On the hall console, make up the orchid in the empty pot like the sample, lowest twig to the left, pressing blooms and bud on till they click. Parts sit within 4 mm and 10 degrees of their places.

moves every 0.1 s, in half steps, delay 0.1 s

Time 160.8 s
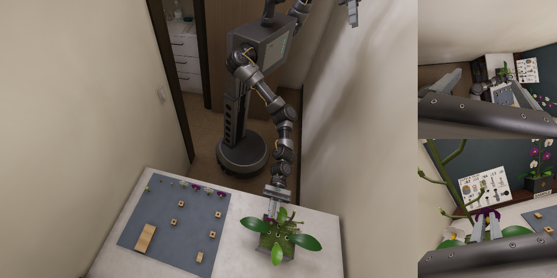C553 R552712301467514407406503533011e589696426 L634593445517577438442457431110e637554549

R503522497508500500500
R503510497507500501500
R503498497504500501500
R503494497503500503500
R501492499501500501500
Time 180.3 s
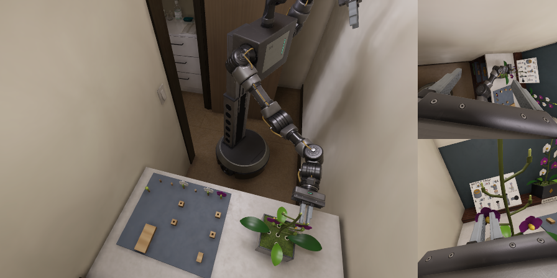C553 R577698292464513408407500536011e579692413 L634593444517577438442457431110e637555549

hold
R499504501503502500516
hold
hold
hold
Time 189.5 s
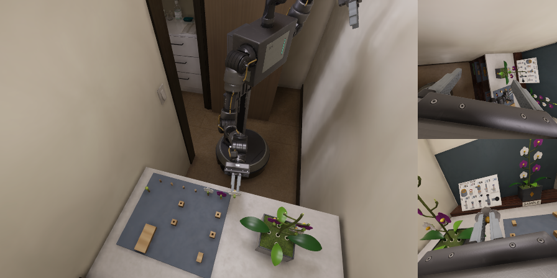C553 R518705326484510402401500516011e515734448 L634593444517577438442457431110e637555549

R515490492
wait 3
R500500500
hold
hold
R510494498
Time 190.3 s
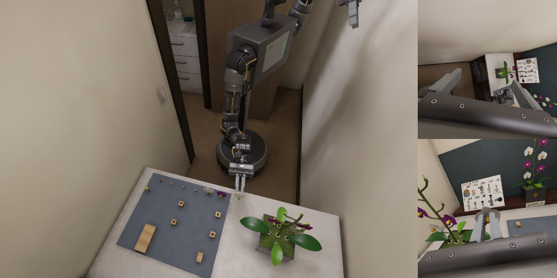C553 R521703324485510402401500515011e518734445 L634593444517577438442457431110e637555549

R520488496500502500500
R538476491500504500500
R554468484500506500500
R574458480500508500500
R584450478499510501500
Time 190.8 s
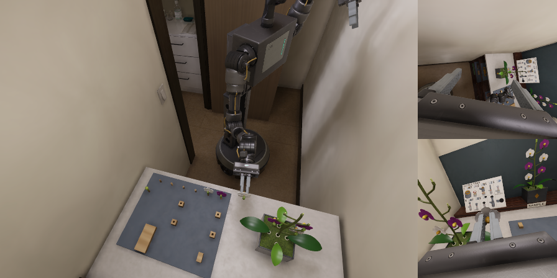C553 R529698322482510402402500518011e531731438 L634593444517577438442457431110e637555549

R588446477500510503500
R585448474501510501500
R578452467501512501500
R566458460500514503500
R550468451500512503500
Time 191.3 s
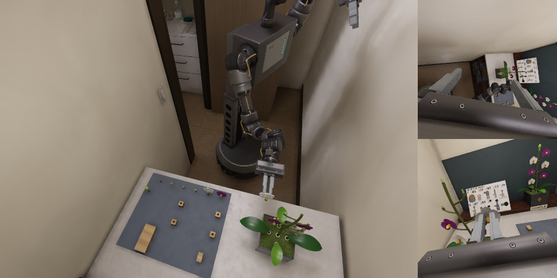C553 R550686315473510404404499527011e557719426 L634593444517577438442457431110e637555549

R535476446500510503500
R518488447501508501500
R506496452
R496504459
R494510471500500500500
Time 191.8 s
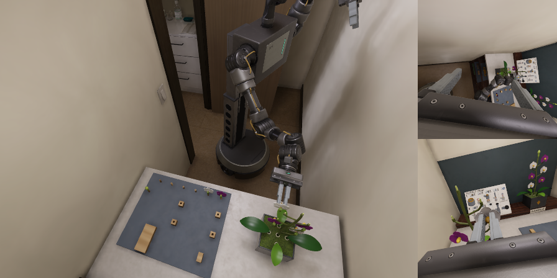C553 R556682304466510407406497534011e564709418 L634593444517577438442457431110e637555549

R496516483
R498518493
R499518499
R500514500
R499510501
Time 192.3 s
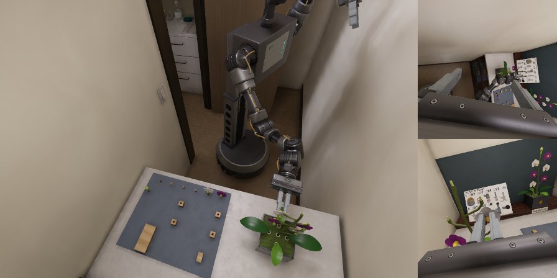C553 R555686299466510407406497534011e562709416 L634593444517577438442457431110e637555549

hold
R500502500
hold
hold
hold
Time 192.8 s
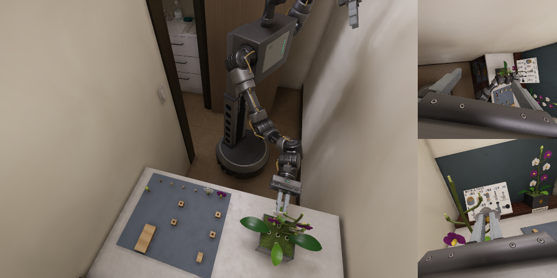C553 R555687299466510407406497534011e562709416 L634593444517577438442457431110e637555549

hold
R499500501
R499502501
R499506501
R499508501499502501500
R499508501
R500508500
R500508500
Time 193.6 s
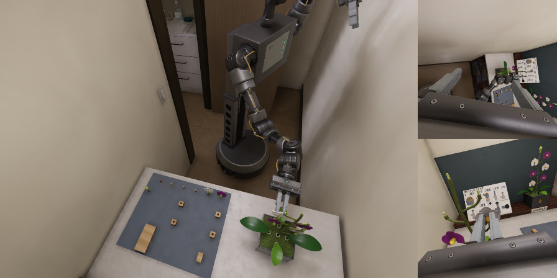C553 R555688299465509407406496535011e562710417 L634593444517577438442457431110e637555549

R500506500
hold
hold
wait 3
R499502501
R499504501
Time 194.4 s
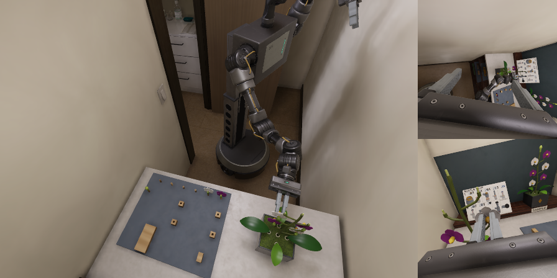C553 R555689299465509407406496535011e562710417 L634593444517577438442457431110e637555549

R496506502500500497500
R492506503
R490504505500500494500
R488504505500500494500
R489506503500500494500
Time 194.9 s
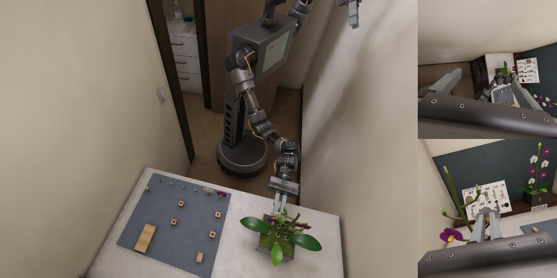C553 R553691300465510407406499535011e561711418 L634593444517577438442457431110e637555549

R490508505501500496500
R495512503505498494500
R497516500508498494500
R499522499510500495500
R499528499512500495500
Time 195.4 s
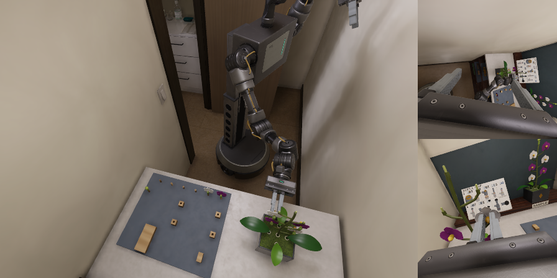C553 R551692301466512407406502534011e560712419 L634593444517577438442457431110e637555549

R499534499515500495500
R500538497515500495500
R501540496515500495500
R501538496
R503530494513500498500
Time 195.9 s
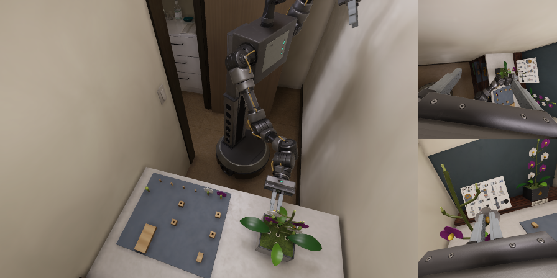C553 R551692301466514407406503535011e560712418 L634593445517577438442457431110e637554549

R503520494508500500500
R504508493506500503500
R504498493503500503500
R503494494
R501492499
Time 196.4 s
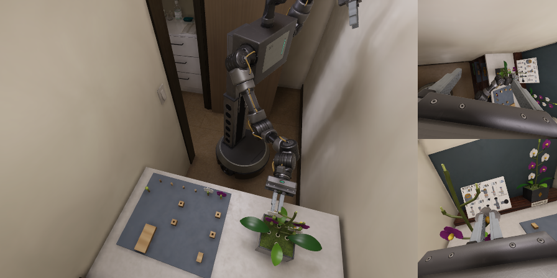C553 R552692300466515407406501535011e561711418 L634593444517577438442457430110e637555549

R500492503500500500500
hold
hold
hold
hold
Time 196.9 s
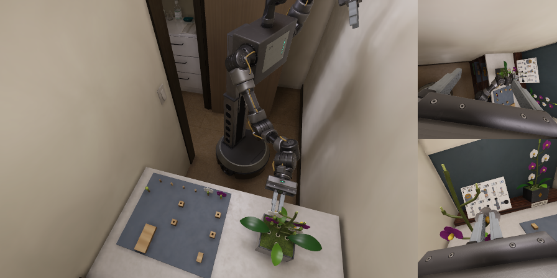C553 R552691300466514407406501534011e561711418 L634593444517577438442457431110e637555549

R503498500503500500500
R504500498504498501500
R507500498506498503500
R507504498509498502500
R507504498
R503506500
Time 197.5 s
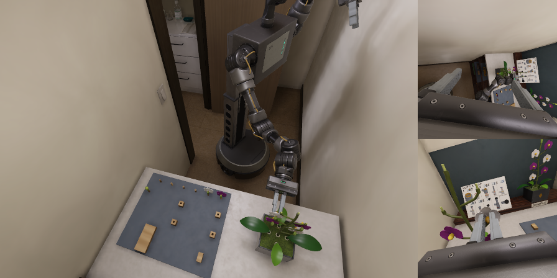C553 R553691300467516407406499534011e562709417 L634593444517577438442457431110e637555549

hold
R500502503503498500516
hold
hold
R500500500504500498500
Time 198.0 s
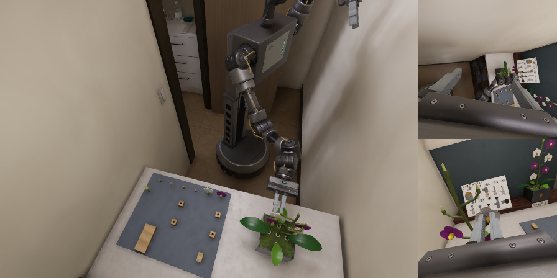C553 R553692300467517407406498533025e561710417 L634593444517577438442457431110e637555549

R500500500
R503498505
R505496512
R509494526
R508492539499498501500
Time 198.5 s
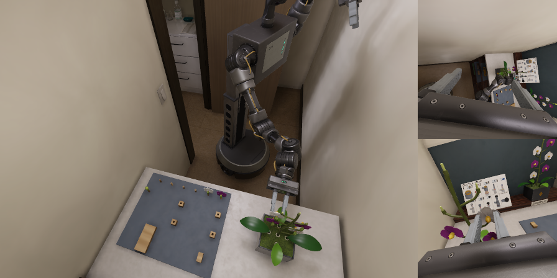C553 R554691301467519407406498533027e562710418 L634593444517577438442457431110e637555549

R500486557499496501500e489532530
R489484566497492500500
R470492572497490500500
R453508573496490502500
R439532568
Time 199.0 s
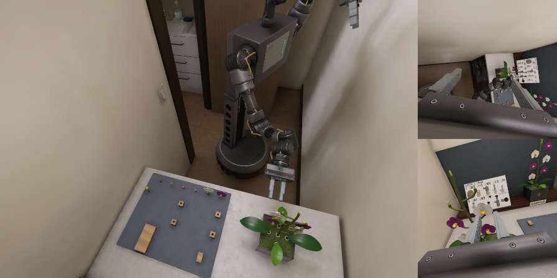C553 R552689314472517406404498528027e558718425 L634593444517577438442457430110e637555549

R431554562497498500500
R428566556
R425570556
R425572556
R425574556
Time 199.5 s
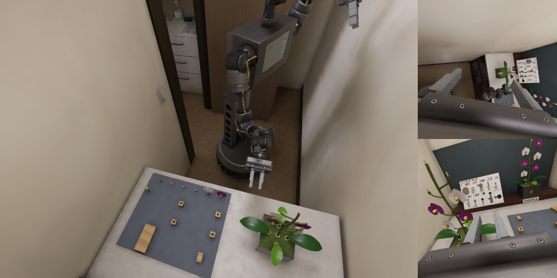C553 R536701330474515405403498526027e540732442 L634593444517577438442457431110e637555549

R427572558
R428574559500502500500
R427574561499502499500
R428574559499502499500
R427574561499502499500e418496588
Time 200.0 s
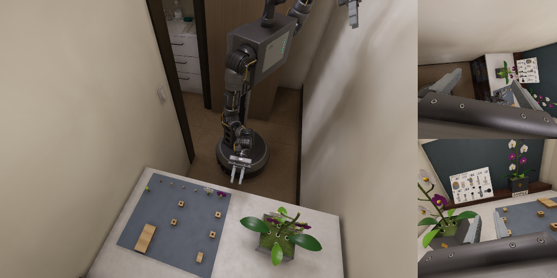C553 R516721345474515405404499527027e514739469 L634593444517577438442457431110e637555549

R428572559e428490583
R428572559500502500500e436486580
R428574559499504501500e446482575
R432572555
R439572547499502499500
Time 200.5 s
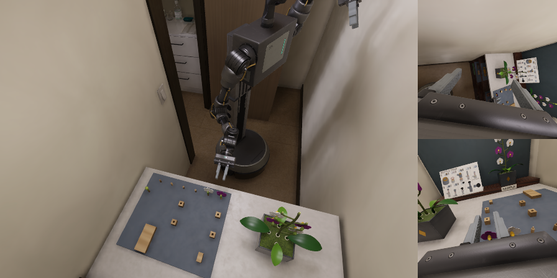C553 R498739360471514405404499529027e499735488 L634593444517577438442457431110e637555549

R451570531
R462564512
R477552493
R486536482
R493522481
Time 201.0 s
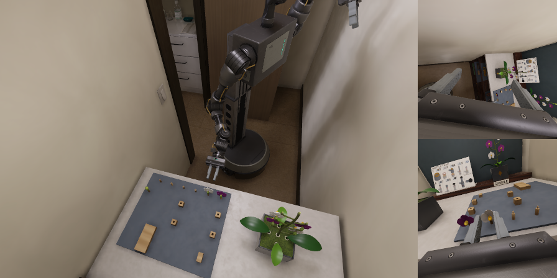C553 R488755364471513405404500529027e496734490 L634593444517577438442457431110e637555549

R496510486
R498504493
hold
hold
hold
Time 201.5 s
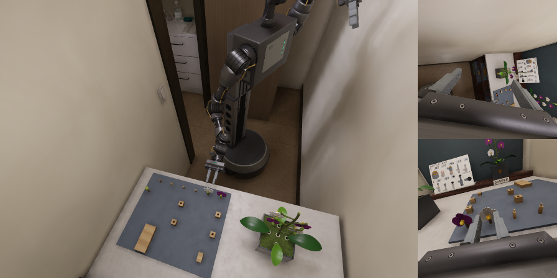C553 R487757362471514405404500529027e496734488 L634593444517577438442457431110e637555549

hold
R500502494500502500500
R498506487
R495512479501502501500
R493516475501502501500
R493514475
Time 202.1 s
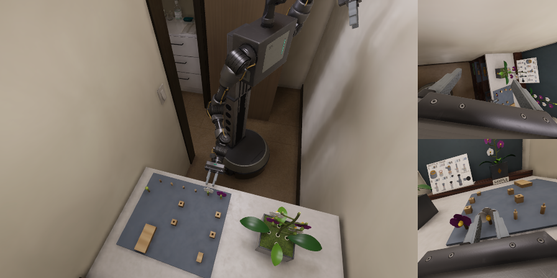C553 R486759358470514406405499531027e497735484 L634593444517577438442457431110e637555549

R495508479
R493504483
R495502488
R497500489
R498500493
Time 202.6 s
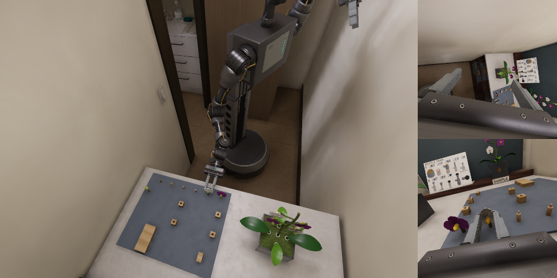C553 R485760354469514406405499531027e497735480 L634593444517577438442457431110e637555549

R498502496
hold
R499502499500500500473
hold
hold
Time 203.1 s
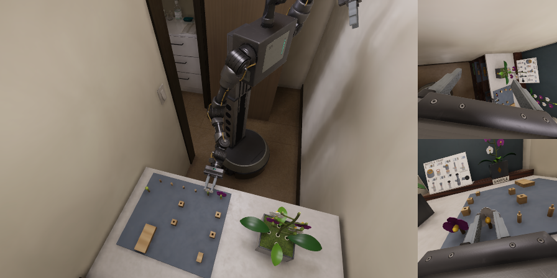C553 R485760353469514406405500531026e497735479 L634593444517577438442457431110e637555549

hold
hold
hold
R501498499
R501496499
R501488499
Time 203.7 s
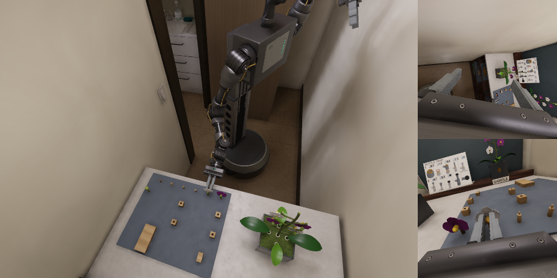C553 R485760353469514406405499531010e497735479 L634593444517577438442457431110e637555549

R500476500500500500500
R501460501
R502446504
R504434501
R511424497
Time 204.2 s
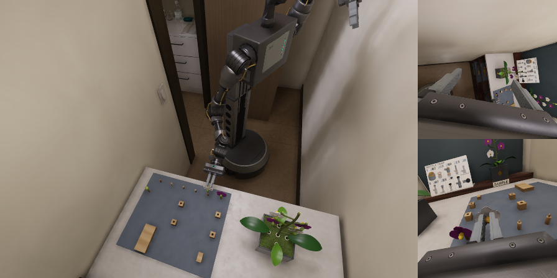C553 R485750354469514406405499531011e495734481 L634593444517577438442457431110e637555549

R523416486499498499500
R537414474497496500500
R546416464497494500500
R554418455497492500500
R558420450497492500500
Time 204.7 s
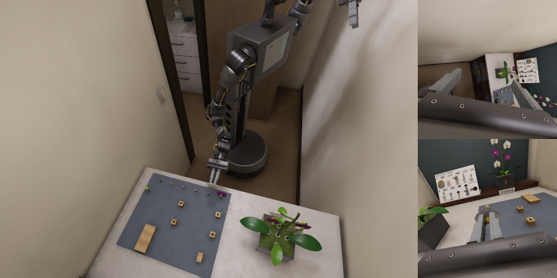C553 R493731348472513405404500528011e495734476 L634593444517577438442457431110e637555549

R561418447499492501500e516498428
R561416450499492501500
R561418450497492500500
R561418450497492500500
R561418450497492500500
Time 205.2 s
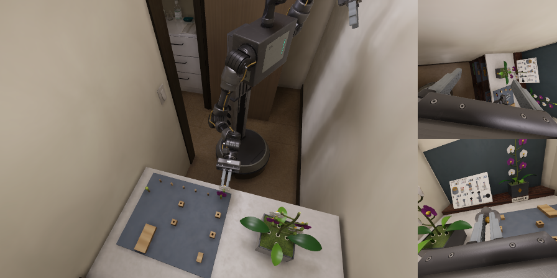C553 R509709334479511403402500521011e502733455 L634593444517577438442457431110e637555549

R558422453500492500500
R550430459500492500500
R539446468
R526462477497496500500
R516478488
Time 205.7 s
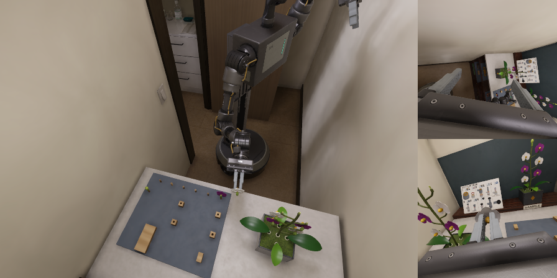C553 R520694325484511402401500516011e510730439 L634593444517577438442457431110e637555549

hold
hold
hold
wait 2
R511494497
R524484494500502500500
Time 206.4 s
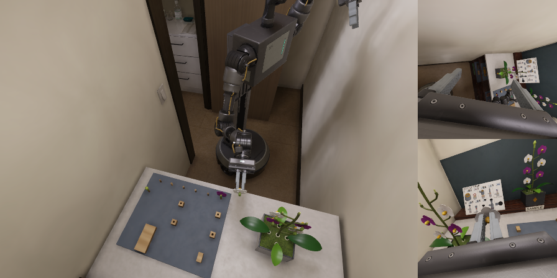C553 R521693324484510402401500516011e511729438 L634593444517577438442457431110e637555549

R546470488499504501500
R567456482500506503500
R584446478500508503500
R594440477499510504500
R596440474497510503500
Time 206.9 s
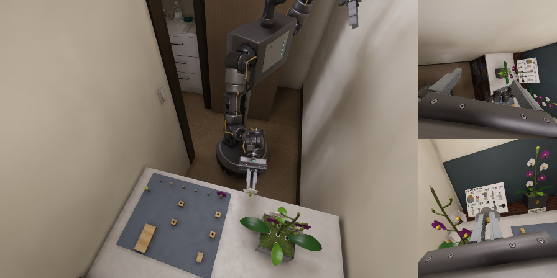C553 R533685321481509402402499519011e527726429 L634593444517577438442457430110e637555549

R596442471497510503500
R592452467499510501500
R589464461500508503500
R585476456500508500500e576440469
R582484453500508500500
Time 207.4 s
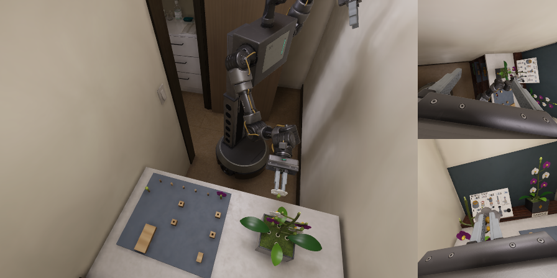C553 R558672312472507404404496528011e559710416 L634593444517577438442457431110e637555549

R578488452500508500500
R571490451500506500500
R554492449
R533496449500502500500
R512504454
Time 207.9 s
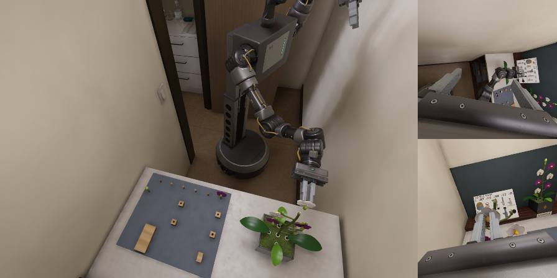C553 R574669301466507406406497534011e571697411 L634593444517577438442457431110e637554549

R498510460
R494516473
R495520485
R498520496
R500516500
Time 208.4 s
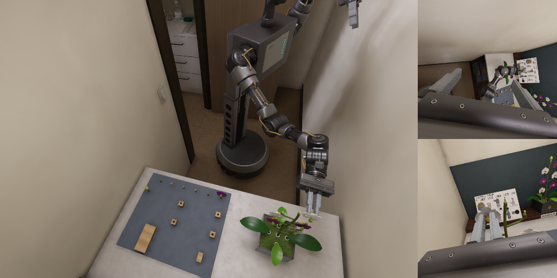C553 R576672293466507406406497534011e572691408 L634593444517577438442457431110e637555549

R500510500
R500508500
hold
hold
hold
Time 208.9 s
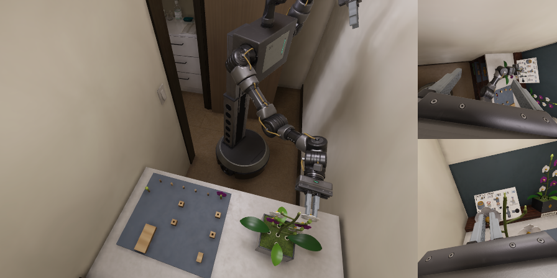C553 R576675292466507406406496534011e572692408 L634593444517577438442457431110e637555549

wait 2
R500500500
R500502500
R499506499
R500508500500502500500
R500508500
R500508500
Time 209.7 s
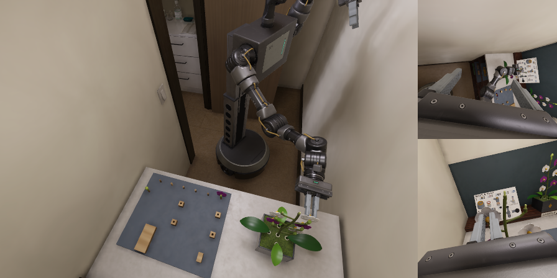C553 R575676292465507406406497535011e572692408 L634593444517577438442457431110e637555549

R500506500
R499506501
hold
hold
R499504499503500500500
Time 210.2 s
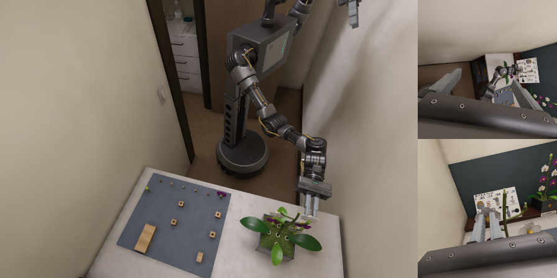C553 R576676292465506406406497535011e572692408 L634593444517577438442457431110e637554549

hold
hold
R499502499
R499500499
R500494500
R500488500
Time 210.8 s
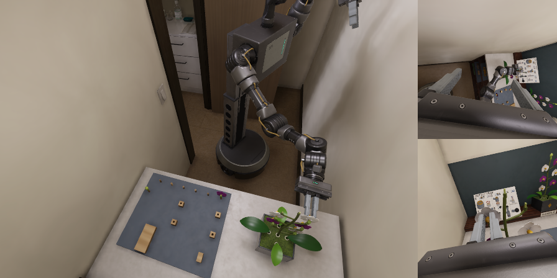C553 R575676292465507406406496534011e572692408 L634593444517577438442457431110e637555549

R500484500
R500488500
hold
R501500501
R500504500
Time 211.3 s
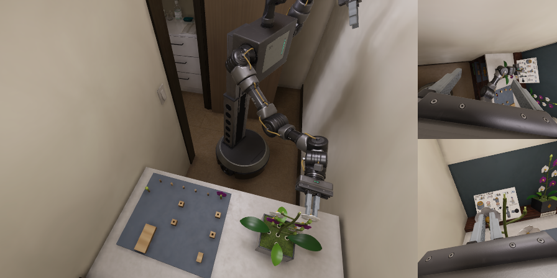C553 R575674292465507407406496534011e572691408 L634593444517577438442457431110e637555549

R500506500
hold
hold
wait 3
R501502501503500500500
R501504501506500500500
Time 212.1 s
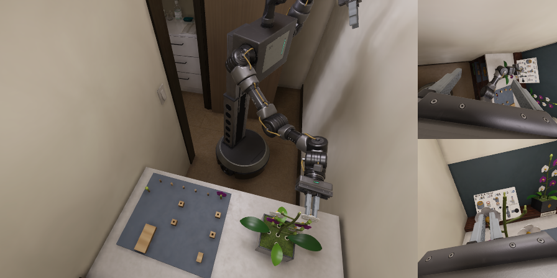C553 R575675292465508406406496534011e572691408 L634593444517577438442457431110e637555549

R501508501
R500508500504500498500
R500510500501500499500
R500506500
hold
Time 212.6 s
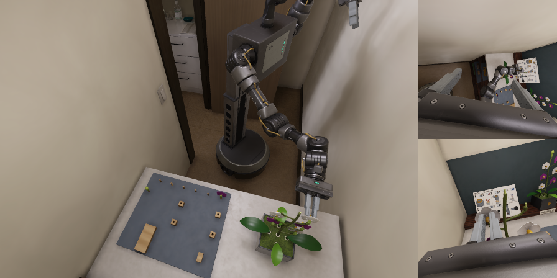C553 R576676292465511407406496534011e573691408 L634593444517577438442457431110e637555549

hold
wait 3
R500502500
R500504500
R503506500501500501500
R507506498503500503500
